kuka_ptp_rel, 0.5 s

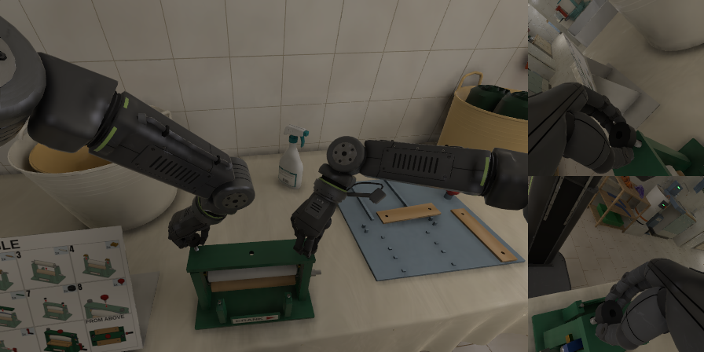R joints 97 46 -105 102 131 -73 -86, 422 -127 232, 0 1 -100, -66 76 1, 22, tips 13 20 104, 20 55 105, 5 55 105, -9 36 47, -18 35 43. L joints 128 3 -141 106 111 -78 161, 456 123 231, 1 2 -100, -8 -100 -2, 21, tips 11 -22 104, 20 -56 105, 5 -55 105, -8 -36 47, -18 -35 43. Torso joints 743. Base. Camera 140 -7 660, 77 -6 -63, -7 -100 0

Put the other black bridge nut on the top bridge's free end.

R: PTP_REL {A1 -0.90, A2 -0.19, A3 -0.21, A4 -0.14, A5 -1.01, A6 0.85, A7 -0.36}
R: GRIP(7.2)
L: PTP_REL {A1 -0.98, A2 -0.29, A3 -0.41, A4 -0.11, A5 -0.65, A6 0.61, A7 0.68}
L: GRIP(6.3)
L: SET_thumb({thumb_x 0.9, thumb_y 0.0, thumb_z 0.0})
